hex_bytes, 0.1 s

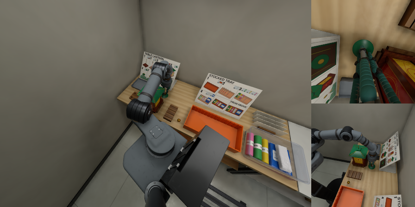R 96 847 703, 0 100 0, 48 0 -88, 26. Camera 883, 0 83 56, 100 0 0

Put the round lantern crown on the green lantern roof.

8027FE768800800800DBE
